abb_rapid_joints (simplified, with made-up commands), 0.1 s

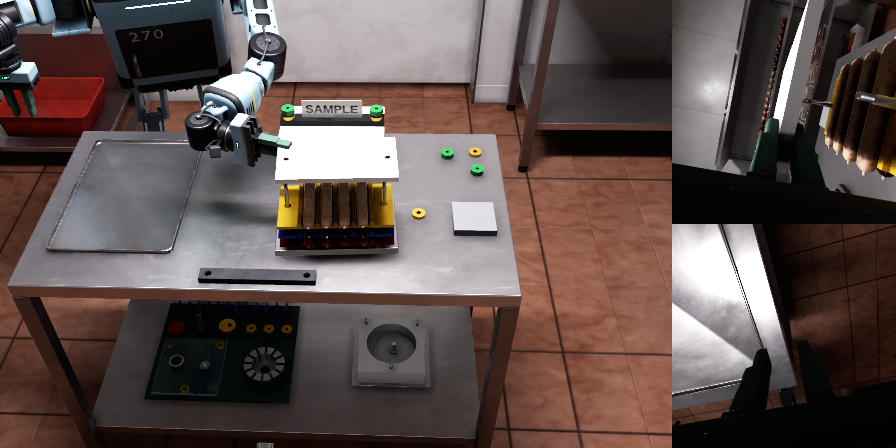R joints 122 62 -77 106 -80 108 62, 460 -338 221, 0 0 -100, -27 -96 0, 28. L joints 102 5 -82 48 -13 -101 3, 741 247 211, 52 85 -1, 0 -1 -100, 12. Torso joints 427. Base. Camera 2066 123 1228, -72 12 -69, 20 98 -3
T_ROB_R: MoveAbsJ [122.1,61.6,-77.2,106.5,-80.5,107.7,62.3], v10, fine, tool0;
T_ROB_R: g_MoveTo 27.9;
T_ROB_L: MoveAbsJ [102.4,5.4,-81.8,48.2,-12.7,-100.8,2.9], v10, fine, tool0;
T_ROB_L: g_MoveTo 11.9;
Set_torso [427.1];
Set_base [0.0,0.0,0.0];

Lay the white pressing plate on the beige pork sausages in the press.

T_ROB_R: MoveAbsJ [122.1,61.6,-77.2,106.6,-80.4,107.7,62.4], v10, fine, tool0;
T_ROB_L: MoveAbsJ [100.5,2.9,-82.3,41.5,-14.2,-97.4,5.9], v300, fine, tool0;
T_ROB_L: g_MoveTo 0.1;
Set_base [0.1,0.1,0.0];
